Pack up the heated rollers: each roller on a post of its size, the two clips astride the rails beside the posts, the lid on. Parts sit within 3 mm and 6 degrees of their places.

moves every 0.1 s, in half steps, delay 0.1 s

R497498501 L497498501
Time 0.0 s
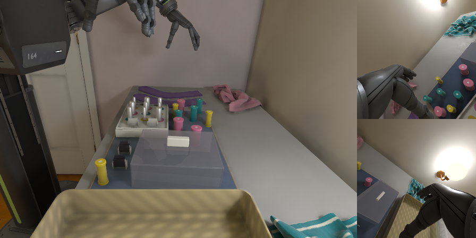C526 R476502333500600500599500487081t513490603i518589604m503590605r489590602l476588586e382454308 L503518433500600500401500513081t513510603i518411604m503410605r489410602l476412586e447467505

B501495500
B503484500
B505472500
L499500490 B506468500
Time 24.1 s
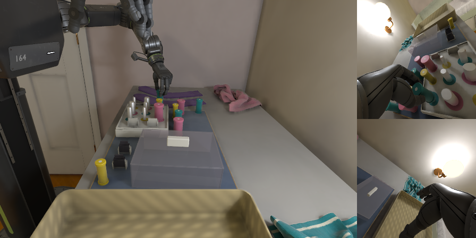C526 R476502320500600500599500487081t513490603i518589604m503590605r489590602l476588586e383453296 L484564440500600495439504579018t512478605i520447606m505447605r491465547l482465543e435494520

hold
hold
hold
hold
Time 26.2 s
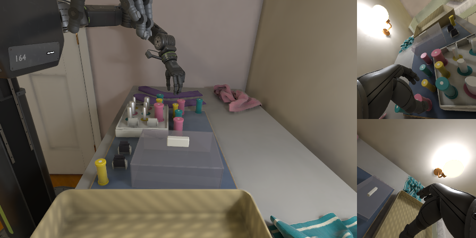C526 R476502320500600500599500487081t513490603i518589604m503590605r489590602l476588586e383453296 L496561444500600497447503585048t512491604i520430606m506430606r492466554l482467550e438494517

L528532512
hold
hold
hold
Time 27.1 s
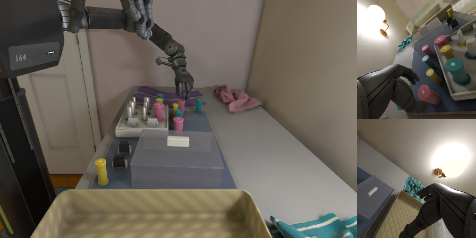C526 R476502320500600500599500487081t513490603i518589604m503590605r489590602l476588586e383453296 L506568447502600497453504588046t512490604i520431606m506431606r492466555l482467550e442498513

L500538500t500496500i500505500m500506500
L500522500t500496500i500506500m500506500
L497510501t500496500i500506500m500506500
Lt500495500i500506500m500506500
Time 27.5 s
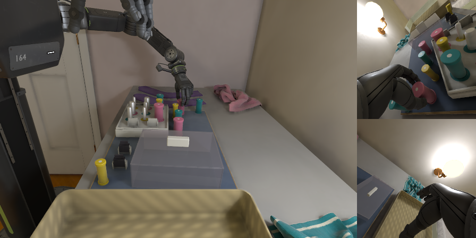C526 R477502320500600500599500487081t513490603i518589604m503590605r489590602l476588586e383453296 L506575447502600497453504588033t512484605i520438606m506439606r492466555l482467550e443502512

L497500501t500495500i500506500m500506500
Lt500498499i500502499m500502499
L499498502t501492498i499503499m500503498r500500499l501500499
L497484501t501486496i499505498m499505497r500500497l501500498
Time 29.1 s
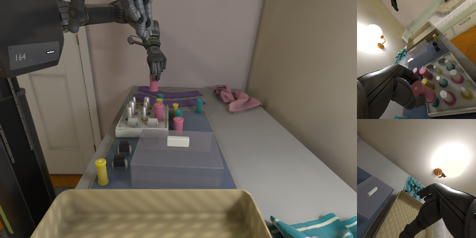C526 R476502320500600500599500487081t513490603i518589604m503590605r489590602l476588586e383453296 L476549440502600497460504592025t513480604i520443605m505444605r492466548l482466544e428490524

L469530494
Lr499499500l500499500
L494508499
hold
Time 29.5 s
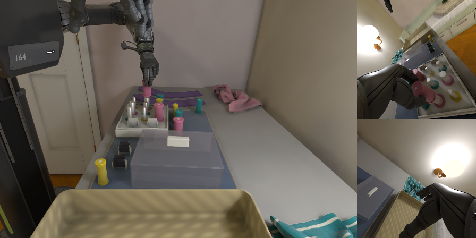C526 R477502320500600500599500487081t513490603i518589604m503590605r489590602l476588586e383453296 L471553439502600497461504592025t513480604i520443605m505444605r492465547l482465543e427492525

Lt500485496r500499499
hold
hold
hold
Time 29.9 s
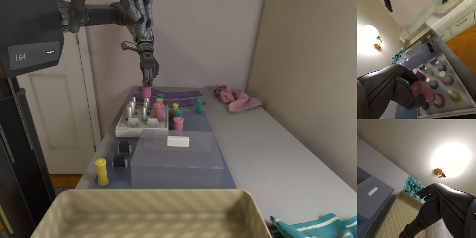C526 R476502320500600500599500487081t513490603i518589604m503590605r489590602l476588586e383453296 L471554439502600497461504592025t512480604i520443605m505443605r491464547l482465543e427492525

L499504502499500502500
L499508502
L499518502
L499528502
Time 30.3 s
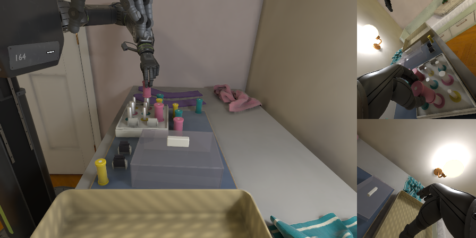C526 R476502320500600500599500487081t513490603i518589604m503590605r489590602l476588586e383453296 L471555439501600496461504592025t512480604i520443605m505443605r491464547l482465543e427492525

L497542501
L497550501
L498552499
L498548499
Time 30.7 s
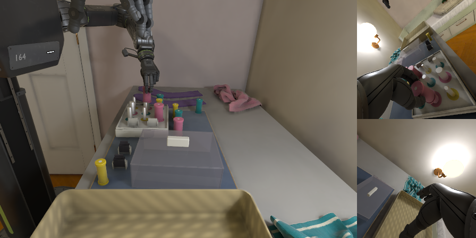C526 R476502320500600500599500487081t513490603i518589604m503590605r489590602l476588586e383453296 L471560439501600496461504592025t512480604i520443605m505443605r491464547l482465543e429494525

L497536501
L497524501
Le503514499
hold
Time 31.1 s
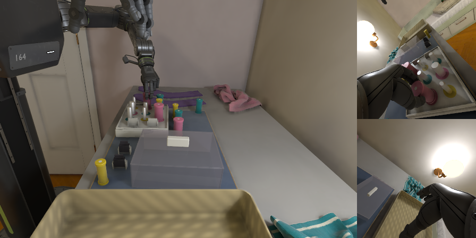C526 R476502320500600500599500487081t513490603i518589604m503590605r489590602l476588586e383453296 L471567439501600496461504592025t512480604i520443605m505443605r491464547l482465543e430496524

hold
hold
L497500501
hold
Lt501493499i500504499m500504499
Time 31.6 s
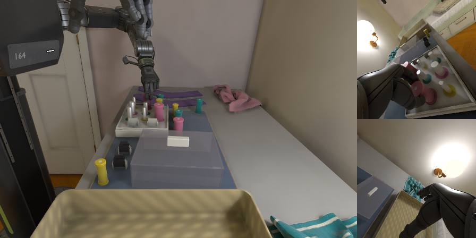C526 R476502320500600500599500487081t513490603i518589604m503590605r489590602l476588586e383452295 L471568439501600496461504592025t512480604i520443605m505443605r491464547l482465543e430498524

L498500499t501500500i500501500m500501500
Lt500501500i500499500m500499500
Lt500501500i500498500m500498500
L499500502t500501500i500497500m500497500
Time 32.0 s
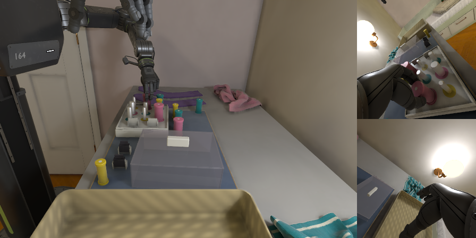C526 R476502320500600500599500487081t513490603i518589604m503590605r489590602l476588586e383452295 L471568439501600496461504592027t512483604i520442605m505443606r491464547l482465543e430498524

Lt500502500i500497500m500497500
L497498501t500507500i500492500m500491500r500500502l500501502
L497494501t500505500r500501503
L498486499r500502506l501502504
L498472499t501501500r500500504l500500503
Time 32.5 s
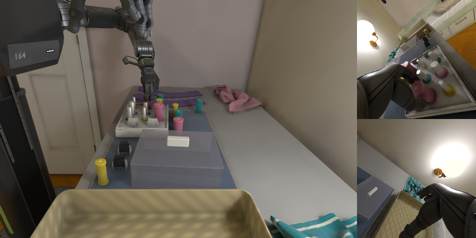C526 R476502320500600500599500487081t513490603i518589604m503590605r489590602l476588586e383452295 L471568439501600496461504592041t512488604i520434605m505434606r491465549l481466544e430498524

L508460502r500500502l500500503
L528456507r500500502l500500502
L559460513
L592468521r500500502
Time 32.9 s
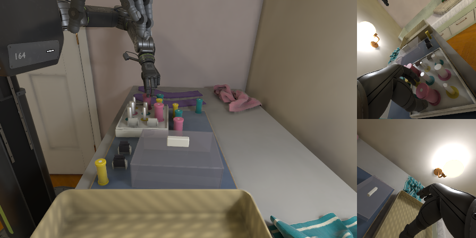C526 R476502320500600500599500487081t513490603i518589604m503590605r489590602l476588586e383452295 L472563440501600496461504592043t513489604i520433605m505432606r492466553l482466548e429496524

L617478526l501500501
L631486529r500500501e549500459
L637496531e556506451
L639502532l500501501e560514444
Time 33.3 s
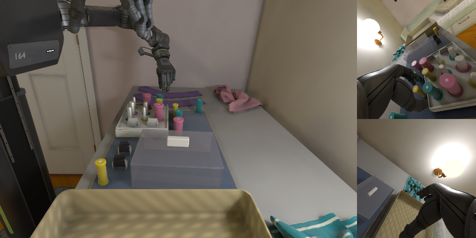C526 R476502320500600500599500487081t513490603i518589604m503590605r489590602l476588586e383452295 L486559443500600496461504592044t513489604i520433605m505432606r492466555l482467549e434495520

L639510532e561524438
L637520531e564532426
L623530527502500497500
L599540520
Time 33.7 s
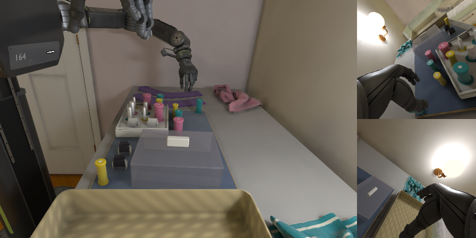C526 R476502320500600500599500487081t513490603i518589604m503590605r489590602l476588586e383453296 L511560449500600496462504592044t513489604i520433605m505432606r492466555l482468550e444498511

L567542516
L536536509
L515524506
hold
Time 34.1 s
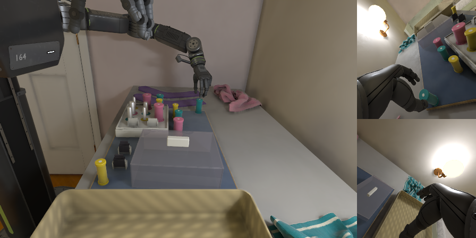C526 R477502320500600500599500487081t513490603i518589604m503590605r489590602l476588586e383453295 L525566452501600496462504592044t513489604i520433605m505432606r492466555l482468550e451504502

hold
hold
hold
L500520500t500497500i500503500m500503500
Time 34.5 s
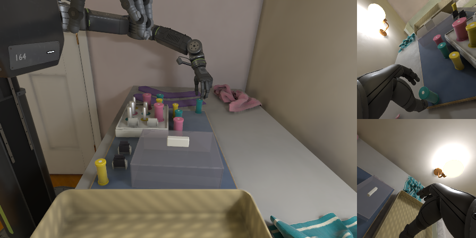C526 R476502320500600500599500487081t513490603i518589604m503590605r489590602l476588586e383453295 L526567452501600497462504592044t513489604i520433605m505432606r492466555l482468550e451505501

L500538500t500495500i500505500m500506500
L500546500t500495500i500505500
L500538500t500496500i500505500m500506500
L498524499t500496500i500505500m500506500
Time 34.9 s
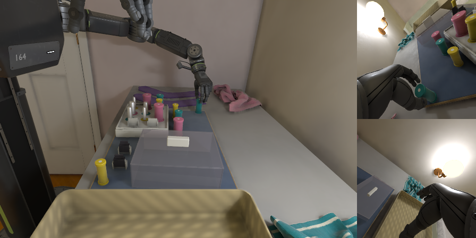C526 R476502320500600500599500487081t513490603i518589604m503590605r489590602l476588586e383453295 L526573452501600497462504592034t513484605i520437605m505438606r492466555l482468550e452508499

Lt500496500i500505500m500506500
Lt500496500i500505500m500506500
Lt500496500i500505500m500506500
Lt500495500i500505500m500506500
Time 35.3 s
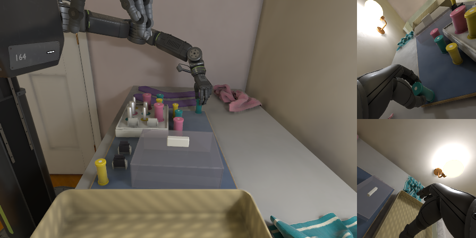C526 R476502320500600500599500487081t513490603i518589604m503590605r489590602l476588586e383453295 L526575452501600497462504592023t513480605i520444605m505445606r492466555l482468550e452510499

L497496501t499500500m500501500
L496484500500504500500t500494498i499502499m500503498l500500499
L490468497500510500500t501487496i499504498m500505497r500500498l501500498
L467448485498522499500t502483495i499506498m500507497
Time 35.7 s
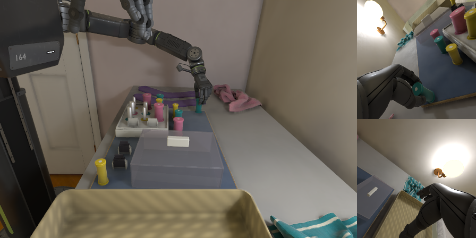C526 R477502320500600500599500487081t513490603i518589604m503590605r489590602l476588586e383453295 L526574452501600497462504593020t513480604i520446605m505447605r492466555l482468550e452510499

L441434475498532499500i499507498r500500498l501500498e491462527
L417426464500542500500i499508498m500508497r500500498l501500498
L404428458500546500500r500500498
L395430453499550502500r500500498l500500498
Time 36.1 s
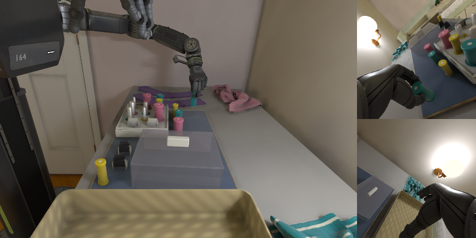C526 R476502320500600500599500487081t513490603i518589604m503590605r489590602l476588586e383453296 L517564448502600496479504598019t513478604i520446605m505447605r492466552l483467547e450505503

L392434451499550502500
L390436450499552502500r500500498l500500498
Re504500500 L389438452499552502500e490472513
L386444450499552502500r500500498l500499498e493472508
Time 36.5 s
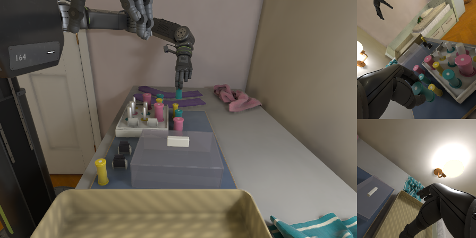C526 R476502320500600500599500487081t513490603i518589604m503590605r489590602l476588586e383453296 L501554440501600496507504600019t513478604i520446605m506447605r492466550l482467545e447500508

L384454449501550503500
L382470448501550503500
L384490449501550503500r500499499l500499499
L404514458499546502500
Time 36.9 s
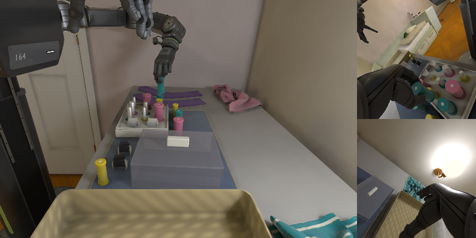C526 R476502320500600500599500487081t513490603i518589604m503590605r489590602l476588586e383453295 L483547431499600497534503594019t513478604i520446605m506447605r492466549l482466544e445496509

L428534468499538502500
L455538481499526502500
L475532490500516500500r499499499l500499500e510512487
L489518496e505504491
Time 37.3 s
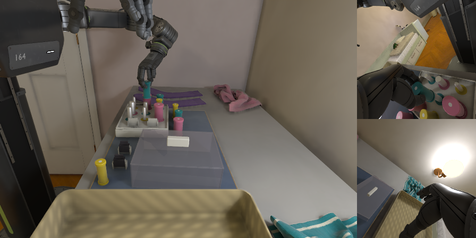C526 R476502320500600500599500487081t513490603i518589604m503590605r489590602l476588586e383453295 L472552426498600497552504586019t513478604i520446605m506447605r492465548l482466543e447498507

L496508500e502496497
hold
hold
hold
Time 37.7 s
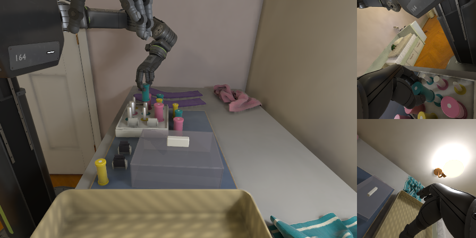C526 R476502320500600500599500487081t513490603i518589604m503590605r489590602l476588586e383453295 L471554426498600497553503584019t513478604i520446605m506447605r491464547l482465543e448498507

hold
L498504499499500502500
L500510500500500504500
L500520500
L500528500
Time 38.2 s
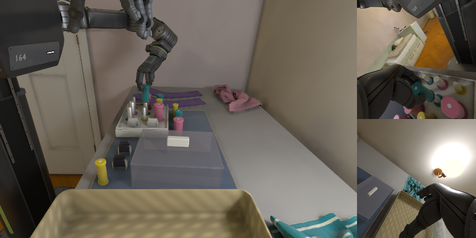C526 R476502320500600500599500487081t513490603i518589604m503590605r489590602l476588586e383453295 L471555426497600497553504584019t513478604i520446605m506447605r491464547l482465543e448498506

L497540501
L497548501
L497552501
L497550501
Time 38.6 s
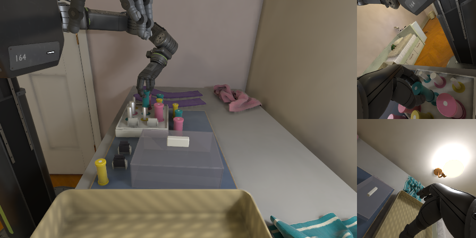C526 R476502320500600500599500487081t513490603i518589604m503590605r489590602l476588586e383453295 L471561426496600497553505584019t513478604i520446605m506447605r491464547l482465543e448501506

L497538501
L499526502
hold
hold
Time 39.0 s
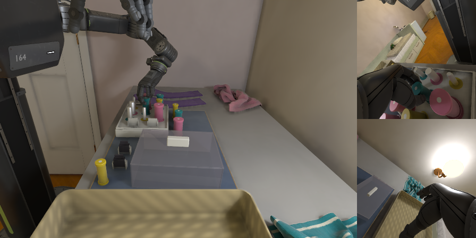C526 R476502320500600500599500487081t513490603i518589604m503590605r489590602l476588586e383453295 L471567426496600497553505584019t513478604i520446605m506447605r491464547l482465543e449505505

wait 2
L497500501t500489498i499506499m499506498
Lt500496499i500502499m500502499
Lt500501500i500499500m500499500
Lt500501500i500498500
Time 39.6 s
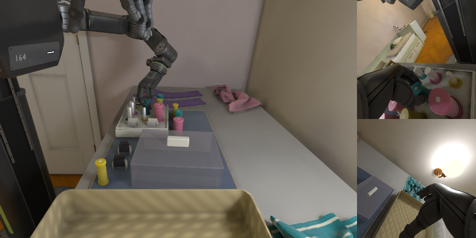C526 R476502320500600500599500487081t513490603i518589604m503590605r489590602l476588586e383453295 L471568426496600497553505584019t513479604i521446605m505447605r491464547l482465543e449505505

Lt500501500i500498500m500498500
Lt500502500i500498500m500497500
L498498499t500506500i500494500m500492500r500500501l500501501
L498492499t500507500i499492500m500490500r500502503l500500502
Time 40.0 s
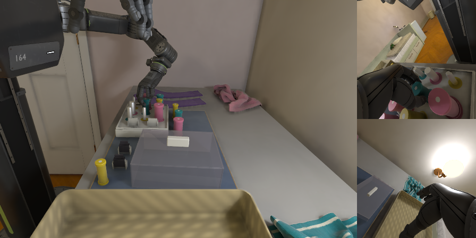C526 R476502320500600500599500487081t513490603i518589604m503590605r489590602l476588586e383453295 L471568426496600497553505584024t513480604i521443605m505445606r491464547l482465543e449505505

L498478499t500504500m500493500r500501505l500501503
L501462503r500501503e498482503
L515452506500496500500l501502504e501476503
Re503498502 L534450513500492500500r500500502e502476501
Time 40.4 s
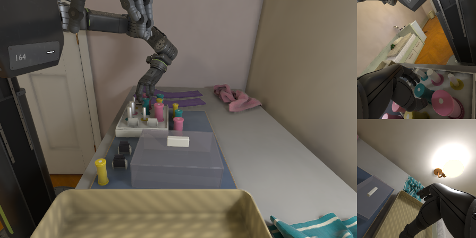C526 R476502320500600500599500487081t513490603i518589604m503590605r489590602l476588586e383453295 L472564426496600497553505584038t513486604i520435605m505436606r491466551l481466546e449504505

L567464520500488500500e508484491
L596478530500484500500l500500502
L618498536499482497500r500500502
L621514538499482497500
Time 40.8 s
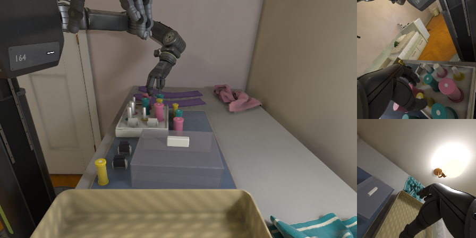C526 R476502320500600500599500487081t513490603i518589604m503590605r489590602l476588586e383453296 L480559428496600497549505587038t513486604i520435605m505436606r491466553l482467549e449501504

L599534532500484496500
L569548524502486497500r500500501
L539546513e512518475
L517536507501494498500
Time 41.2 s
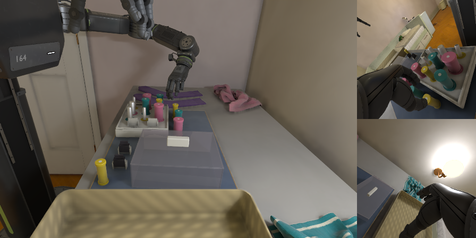C526 R477502320500600500599500487081t513490603i518589604m503590605r489590602l476588586e383454296 L498564434498600496540505592038t513486604i520435605m505436606r491466555l482467550e453505499

L505520503
hold
hold
hold
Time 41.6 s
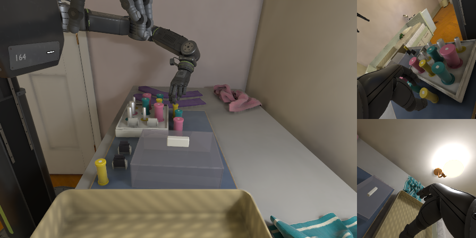C526 R476502320500600500599500487081t513490603i518589604m503590605r489590602l476588586e383453296 L500568434498600496538504592038t513486604i520435605m505436606r491466555l482467550e453506497

hold
L497520501t500497500i500503500m500503500
L498538499t500495500i500505500m500506500
L498544499i500505500
L500538500t500496500i500505500m500506500
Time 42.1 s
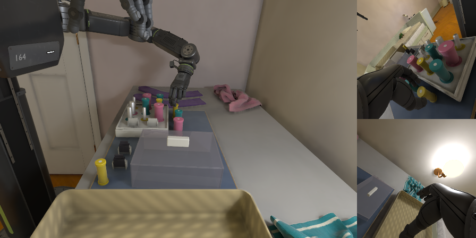C526 R476502320500600500599500487081t513490603i518589604m503590605r489590602l476588586e383453296 L500571434498600496538504592031t513483604i520439605m505440606r491466555l482467550e454508497

Lt500496500i500505500m500506500
L497510501i500505500m500506500
Lt499496500i500505500m500506500
Lt499496500i500505500m500506500
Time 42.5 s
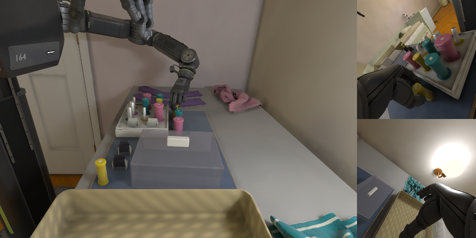C526 R477502320500600500599500487081t513490603i518589604m503590605r489590602l476588586e383453296 L500575434498600496538504592022t513479604i520444605m505446606r491466555l482467550e454510496

Lt500496500i500506500m500506500
L497496501t500501500i500506500m500501499
L499484502t500498500i500501500m500502499
L497466501t501491498i499502499m500504498r500500499l501500499
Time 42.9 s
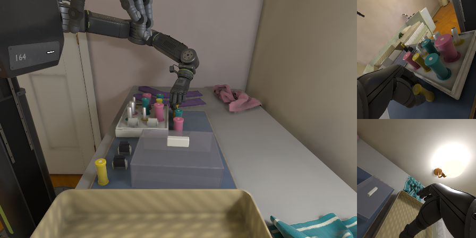C526 R476502320500600500599500487081t513490603i518589604m503590605r489590602l476588586e383453296 L500575434498600496538504592016t512478605i520450606m505451606r491466555l482467550e454510496

L493434500500502500500t502484496i499504498m499507497r500500497l501500498
L486408501500504500500t501487497e493452519
L469388505l501500498e489442531
L450382506500506500500i499506498r500500498l501500498e478442543
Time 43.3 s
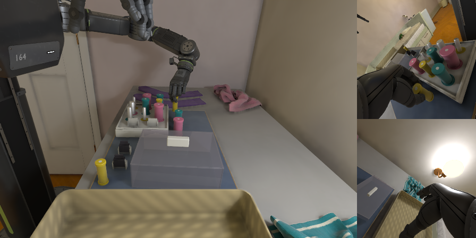C526 R477502320500600500599500487081t513490603i518589604m503590605r489590602l476588586e383453296 L499565434498600496539504592013t513476605i520449606m505451605r491466553l482467548e453506498

L423394509t501487496i499507498m500507497r500500498e465450556
L399410511500506500500t501485495i499507497m500508496r500500498l500500498e456460565
L378438515499506502500r500500498l500500498e446472570
L368464516499506502500r500500498e442484568
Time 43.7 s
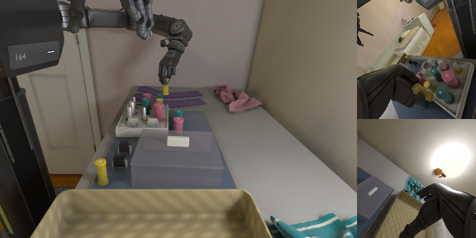C526 R476502320500600500599500487081t513490603i518589604m503590605r489590602l476588586e383453296 L487548435499600497541503591013t513476604i520450605m505451605r492466551l482467546e448498506

L364494516499506502500m500508497r500499498l500499498e440496564
L366514515499506502500e441506558
L389532512e454514543
L416542509499504502500e468518528
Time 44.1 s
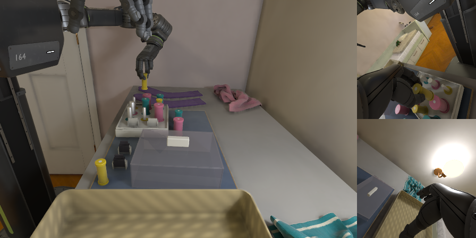C526 R476502320500600500599500487081t513490603i518589604m503590605r489590602l476588586e383453296 L466547438499600496544503590013t513476604i520450605m505451606r492466549l482466544e438496517

L449540505r500499499l500499499e484516512
L473532503e492510507
L488518500
hold
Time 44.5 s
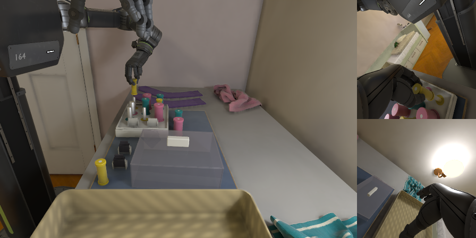C526 R476502320500600500599500487081t513490603i518589604m503590605r489590602l476588586e383453296 L458553438499600496545504589013t513476604i520450605m505451606r492465548l482465543e433498521

hold
L497500501
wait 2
L498504499
L497508498499500497500
